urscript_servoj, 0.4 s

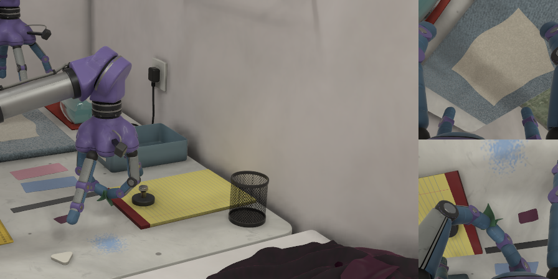R joints 24 14 78 59 -129 -82, 615 -377 52, 0 0 -100, -57 82 0, 0, tips 0 -9 163, 130 0 170, 0 10 163, -134 0 167. L joints 27 0 92 106 164 -164, 604 258 151, 0 0 -100, 0 -100 0, 195, tips 0 110 179, 110 0 179, 0 -110 179, -110 0 179. Camera 111 -1534 621, 51 79 -33, 85 -53 5
servoj([0.4267, 0.2465, 1.3631, 1.0363, -2.2466, -1.4285]) # right
rq_move(255) # right
set_thumb([0.000, -0.009, 0.163]) # right
set_index([0.130, 0.000, 0.170]) # right
set_middle([0.000, 0.010, 0.163]) # right
set_ring([-0.134, 0.000, 0.167]) # right
servoj([0.4663, 0.0002, 1.5981, 1.8469, 2.8602, -2.8657]) # left
rq_move(0) # left
set_thumb([0.000, 0.110, 0.179]) # left
set_index([0.110, 0.000, 0.179]) # left
set_middle([0.000, -0.110, 0.179]) # left
set_ring([-0.110, 0.000, 0.179]) # left

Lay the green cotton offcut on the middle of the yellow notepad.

servoj([0.4707, 0.2410, 1.3472, 1.0669, -2.3037, -1.3941]) # right
set_thumb([0.000, -0.008, 0.162]) # right
set_index([0.139, 0.000, 0.163]) # right
set_middle([0.000, 0.008, 0.162]) # right
set_ring([-0.136, 0.000, 0.165]) # right
